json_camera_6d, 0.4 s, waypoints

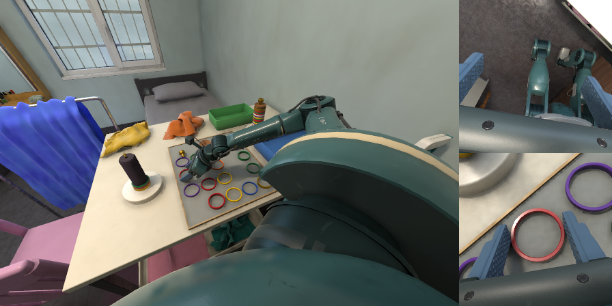R -176 79 622, -70 49 51, 9 -65 75, 59. L -391 142 59, 0 76 65, 65 -50 58, 110. Base. Head -50 41. Camera 490, 0 -76 -65
{"right": {"position": [-0.176, 0.079, 0.622], "rotation": [-0.705, -0.576, -0.415, 0.093, -0.654, 0.750], "gripper": 0.059}, "left": {"position": [-0.391, 0.142, 0.059], "rotation": [-0.763, -0.422, 0.490, 0.647, -0.498, 0.578], "gripper": 0.110}, "base": [0.000, 0.000, 0.000], "head": [-0.868, 0.711]}

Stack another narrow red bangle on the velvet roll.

{"right": {"position": [-0.233, -0.006, 0.519], "rotation": [-0.707, -0.514, -0.486, -0.039, -0.658, 0.752], "gripper": 0.050}, "left": {"position": [-0.391, 0.142, 0.059], "rotation": [-0.763, -0.422, 0.490, 0.647, -0.498, 0.578], "gripper": 0.110}, "base": [0.000, 0.000, 0.000], "head": [-0.866, 0.711]}
